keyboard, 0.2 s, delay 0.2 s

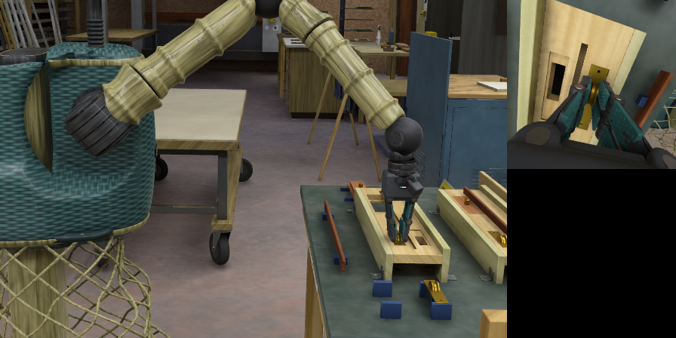R 350 533 1560, 1 100 0, -100 1 2, 13. Base. Camera 619, 0 24 97, 100 -2 0

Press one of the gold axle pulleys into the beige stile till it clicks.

> f7 x13
